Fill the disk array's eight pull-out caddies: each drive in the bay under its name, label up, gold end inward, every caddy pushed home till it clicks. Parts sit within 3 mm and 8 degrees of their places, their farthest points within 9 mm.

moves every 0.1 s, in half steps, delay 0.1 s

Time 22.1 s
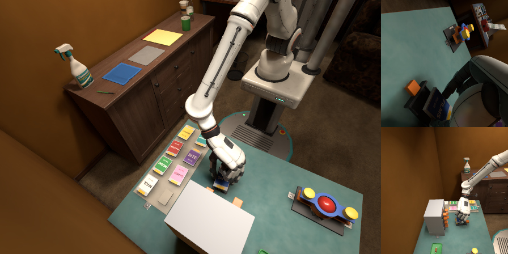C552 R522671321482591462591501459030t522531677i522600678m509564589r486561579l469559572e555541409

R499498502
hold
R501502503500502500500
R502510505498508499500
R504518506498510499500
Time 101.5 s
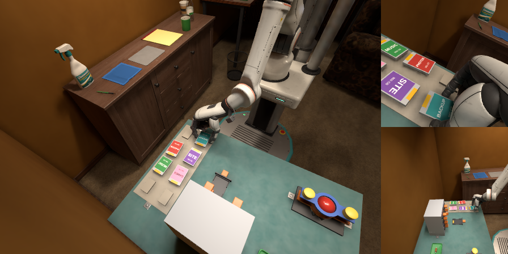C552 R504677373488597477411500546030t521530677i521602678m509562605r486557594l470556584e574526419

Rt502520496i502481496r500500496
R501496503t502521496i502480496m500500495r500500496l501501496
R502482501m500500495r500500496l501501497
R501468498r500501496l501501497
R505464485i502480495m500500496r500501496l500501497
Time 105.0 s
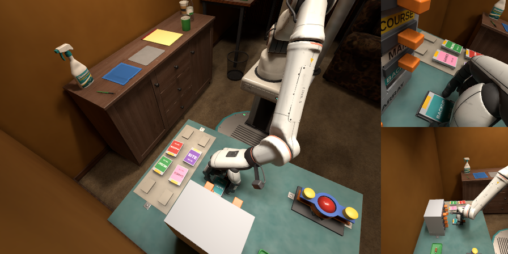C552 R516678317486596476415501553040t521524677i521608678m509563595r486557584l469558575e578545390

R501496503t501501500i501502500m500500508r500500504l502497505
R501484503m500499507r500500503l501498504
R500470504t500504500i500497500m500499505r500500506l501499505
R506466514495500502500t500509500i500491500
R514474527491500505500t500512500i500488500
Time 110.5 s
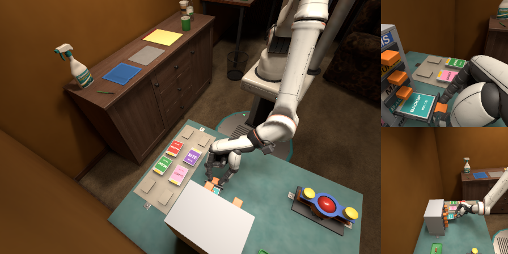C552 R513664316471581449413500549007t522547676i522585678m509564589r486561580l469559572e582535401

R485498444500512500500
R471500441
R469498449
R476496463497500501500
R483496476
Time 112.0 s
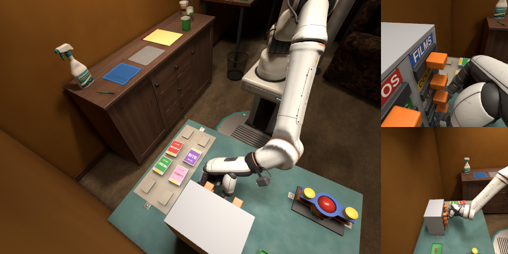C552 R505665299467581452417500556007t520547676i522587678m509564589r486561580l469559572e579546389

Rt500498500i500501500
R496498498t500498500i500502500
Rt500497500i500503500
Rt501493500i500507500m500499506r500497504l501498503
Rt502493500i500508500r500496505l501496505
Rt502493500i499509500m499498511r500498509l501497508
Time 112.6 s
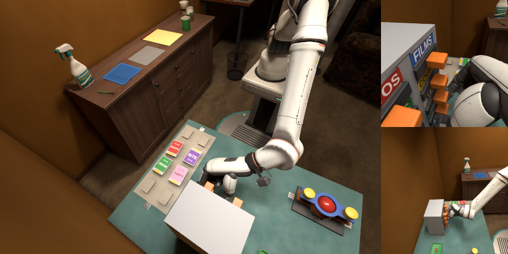C552 R505665299467581451417500556014t519541676i522590677m509563592r486559582l469558574e579546389

R497496501t503495501i499508501m499500507r500499506
R503496508t503494501i499508501m500501506l501499504
R511496519t504494501m500500503r500500503l501500502
R523496536i500499500m500500503r500500503l500500503
R533494550t500501500i501496500m500500503r500500503
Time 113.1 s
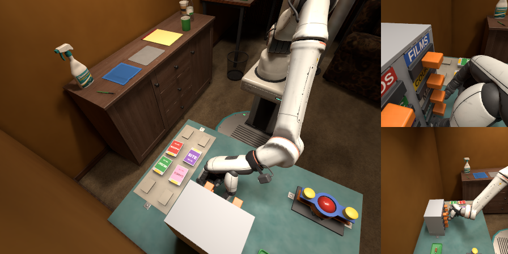C552 R508664302467581451417500555027t523533677i521601678m509562602r486558591l470555582e580544391

R539484544501500498500t499503500i501495500m500500503r500500503l500500502
R538464519504500497500t499504500m500500503
R538442494506500496500l501500501
R543424481507498495500
R547412472507498495500
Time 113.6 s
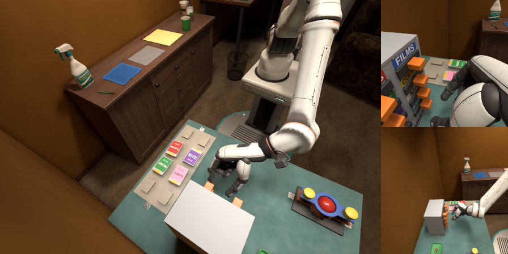C552 R517655306468582453417499555021t522537677i522597678m509562605r486557594l470555585e584537397

R548408470507498495500
R546414469507498495500
R538422472504498495500
R524444474504498497500
R505468476
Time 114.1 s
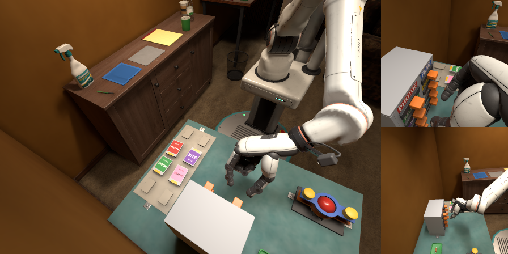C552 R529634298472586457416500554021t522537677i522596678m509562605r486558594l470555585e590532403

R496488480501500498500
hold
R497496501
hold
hold
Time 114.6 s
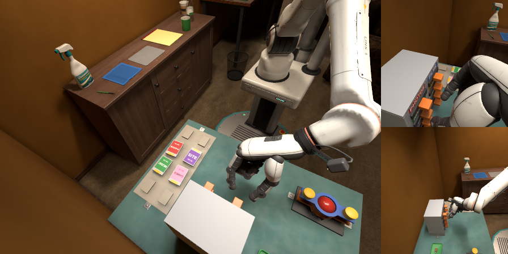C552 R529631295473587458416500554021t522537677i522596678m509562605r486558594l470555585e590533401

R496498494
R489498486
R482500478
R480498472
R482498478
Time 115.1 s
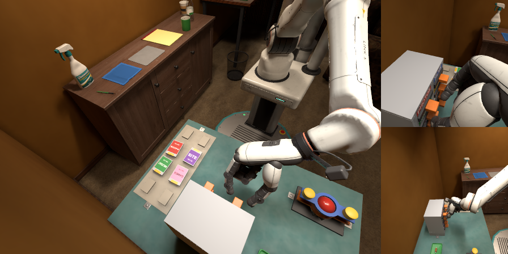C552 R526632291473587458416500554021t522537677i522596678m509562605r486558594l470555585e589536398

R486496484
hold
hold
R501498503
Rt499503500i499497500
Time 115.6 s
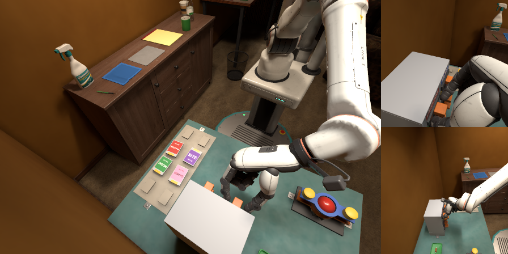C552 R524632287473587458416500554021t522537677i522596678m509562605r486558594l470555585e588538395

Rt499505500i499494500
Rt500505500i500494500
Rt500505500i500493500
Rt500505500i501493500
Rt500505500i501493500
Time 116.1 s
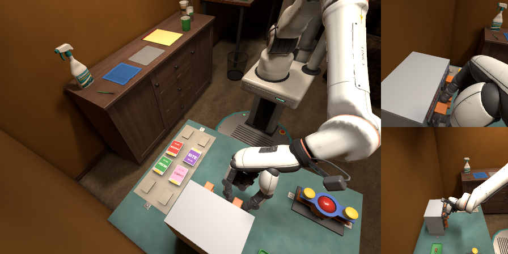C552 R524632287473586458416500554011t521543677i522589679m509562605r486558594l470555585e588538395

Rt500505500i500498500
Rt501509498i502489497m500500499l500500499
Rt503527490i505471489m500500496r500500496l500501497
Rt505543480i509456478m500499495l501500496
R500498504t505548477i509451474m500500495r500500496l501501496
R506496514m500500495r500500496l501501496
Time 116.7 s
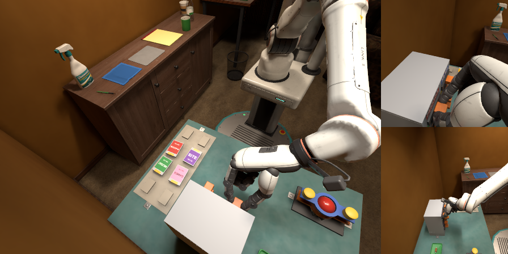C552 R524632287473586458416500554005t522547676i522585678m509562601r486557590l470556581e588538395

R515494528m500500496r500500496
R528494547m500500496r500501496l501501497
R537496561i509451474m500500496r500501496l500501497
R546500574
R551500583t506547478m500500496r499501496l500501497
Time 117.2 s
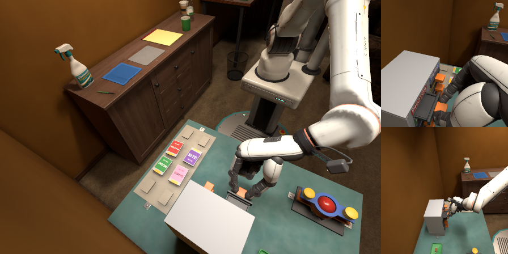C552 R530631298473586457416500554005t522548676i523586678m509562595r486558584l470558576e591531405

R548504584m500500496r499501496l500501497
R541512576
R518530558m500501497r500502498l500501498
R497548543
R476572535
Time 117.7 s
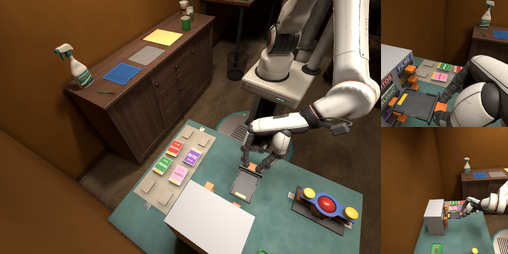C552 R540634315472586457416500554005t522548676i523586678m510563590r486559580l469559573e595525415

R464588533
R456598534
R459594533
R459596533
R463588531
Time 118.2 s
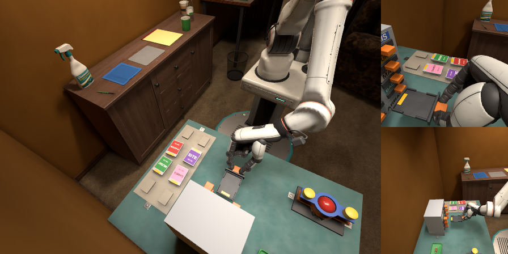C552 R530660325473587458416500554005t522548676i523586678m510563589r486560580l469560572e589531405

R470576525
R480552517
R490536511
R495524506
R498510504
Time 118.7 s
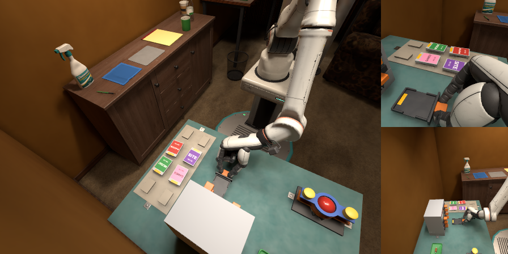C552 R525676329473586458416500554005t522548676i523586678m510563589r486560580l469560572e585537398

hold
hold
hold
Rt505536485i507462483
Rt501513496i502486496
Rt500499500i501501500
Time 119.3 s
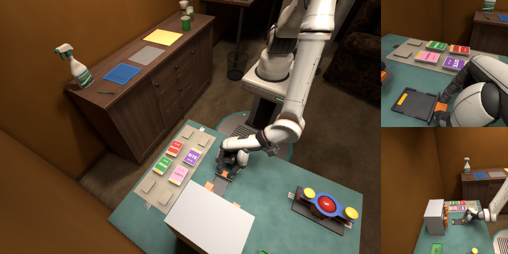C552 R524678329473586458416500554006t522548676i522585678m510563589r486560580l469560572e585537397

Ri501502500
Rt500499500i500502500
Rt500499500i499502500
Rt500495500i499504500m500499503r500499502l500499502
Rt500491500i499508499m500496505r500496504
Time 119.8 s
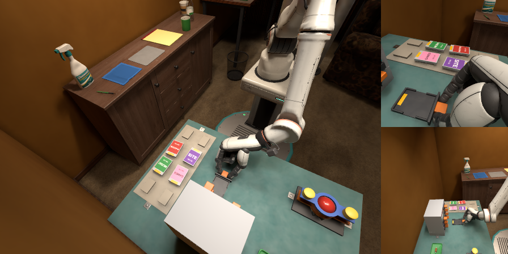C552 R524678329473586458416500554010t521545676i523589679m510563589r486560580l469560572e585537397

Rt500494500i499505499m499499510r500498508l501497507
Rm499500507r500499506l501498504
R499496502t500499500i500501500m500500505r500500504l501498508
R499484502t500493500i500506500m500500503r500500503
R498468504t500488500i500512500m500500503r500500503l501499506
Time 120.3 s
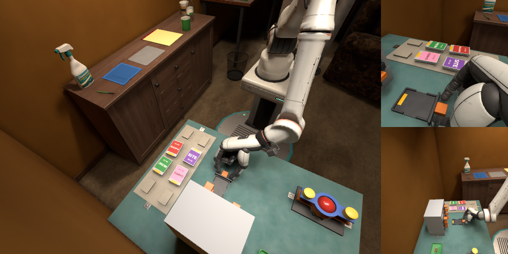C552 R524678329473586458416500554020t521538676i521596678m509561599r486558587l469556579e585537397

R493460510t500487500i499512500m500500503r500500503
R480460517500498500500t500492500m500500503r500500503
R455474532503496499500i500503500m500501504r500500503
R431488546504496497500
R417496555504496497500
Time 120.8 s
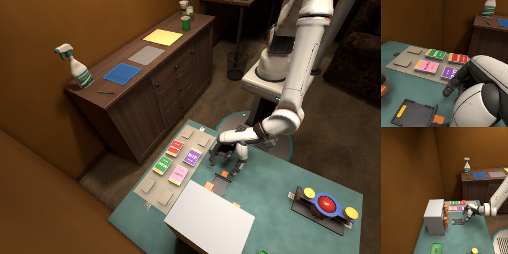C552 R518669334474587458415500552040t521524677i521609678m509561604r486557593l470555585e582531406

R411496559503496499500
R407496561503496499500
R410496560503496499500
R407496561504496500500
R410496560504496500500
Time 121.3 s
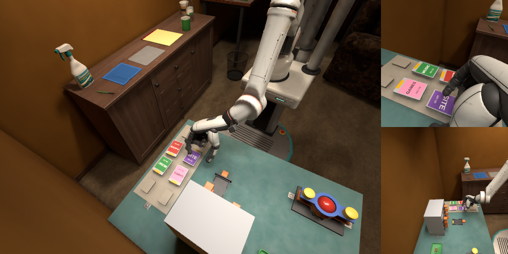C552 R494669350479589460412501548041t521524677i521609678m509562605r486557593l470555585e571530415

R410496560504496500500
R416496557
R437496542502498501500
R463496526
R483496512
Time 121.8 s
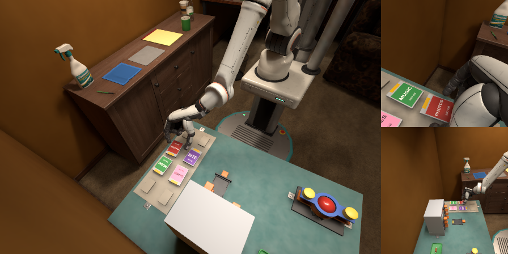C552 R474669363482590461411501545041t521524677i521609678m509562605r486557593l470555585e563530420

hold
hold
hold
hold
hold
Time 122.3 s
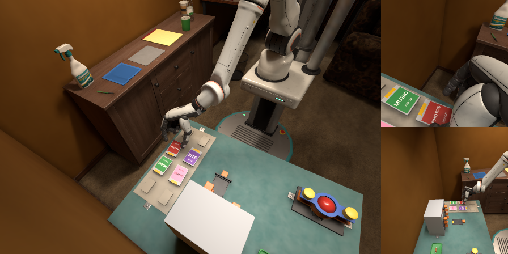C552 R472669364481590462411500545041t521524677i521609678m509562605r486557593l470555585e562530420

hold
R502500501
hold
R502498501
hold
R502498501
R501506498
R500514496502500501500
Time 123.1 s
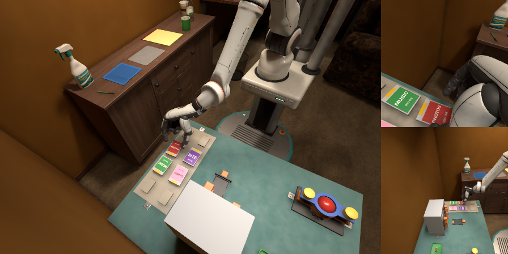C552 R472669364481590462411500545041t521524677i521609678m509562605r486557593l470555585e562531420

R498524495
R496530494
R499530497
R500520500
R502508501
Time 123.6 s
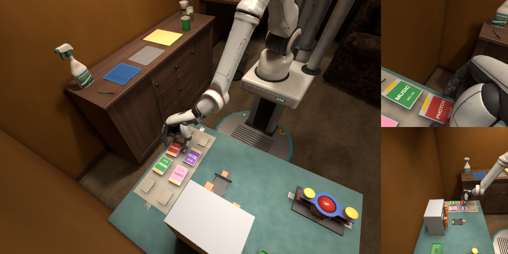C552 R472676362481591463411500545041t521524677i521609678m509562605r486557593l470555585e559534416

hold
hold
Rt500506500i500495500
hold
Rt500506500i500495500
Rt500505500i500495500
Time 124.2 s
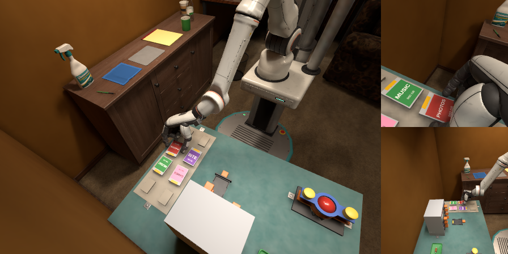C552 R472677362481591462411500545035t521528677i521606678m509562605r486557593l470555585e558535415

Rt500504500i500495500
Rt500499500i500499500
Rt501506499i501494499m500500499r500500499l500500499
Rt501513497i501487497m500500495r500500496l501500496
Rt501519496i502482496
Rm500500495r500500496l501501496
R501490503t501518496i502482496m500500496r499500496l501501496
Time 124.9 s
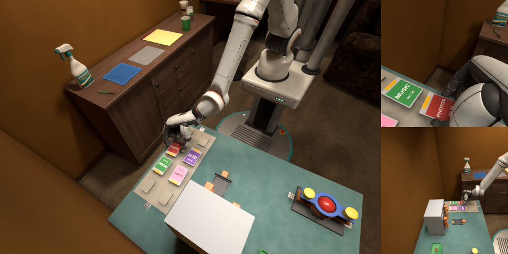C552 R472677362481591462411500545029t522532676i522602678m509562601r486557590l470555582e558535415

R501476503m500500496r499500496
R506466496m500500496r500501496l500501497
R518464486m500500496r500501496l500501497
R536474471m500500496r500501496l500501497
R557488452500502500500m500500496r500501496l500501497
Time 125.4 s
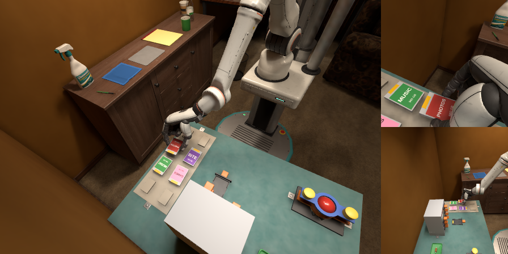C552 R474670360480590462411499545028t521532676i521602678m509562594r486558584l470557576e563531417

R572500440500504500500
R578502432500504500500m500501497r499502498l500501498
R579502430501504498500
R581502431
R581502431498502499500m500501499r500502499l500501499
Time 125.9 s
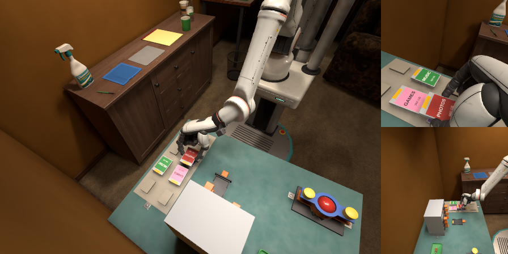C552 R491670345479591464412499548029t521532676i521602678m509563590r486560580l469559573e570532410

R582502429498502499500
R578504432499504497500
R576502432
R562502446500502500500
R543500463
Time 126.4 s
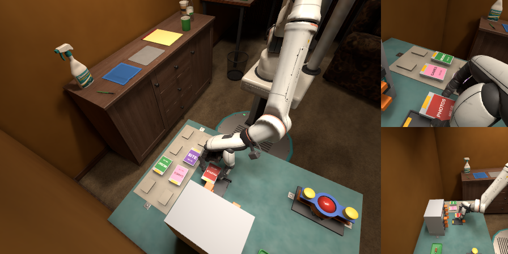C552 R514671324478591464414499551029t521532676i521602678m509564589r486561579l468560572e581537398

R525500481
R507498495
R500498500
hold
R499496502499500497500
